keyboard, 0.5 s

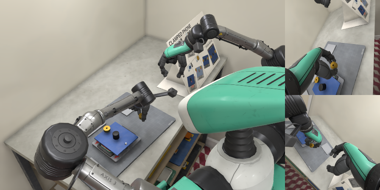R 106 544 780, -1 100 0, -96 -1 29, 34, tips 15 22 124, 24 71 125, 6 72 125, -10 41 66, -21 39 60. L -8 691 708, 0 100 0, 20 0 -98, 21, tips 15 -29 124, 24 -65 125, 6 -65 125, -9 -41 58, -21 -40 53. Base. Camera 795, -1 64 77, 100 1 0

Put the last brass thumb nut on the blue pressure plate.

R> x1 L> a54 f9 s78 e5 x15 thumb -1 0 1 ring -1 -1 0 little -1 -2 -2
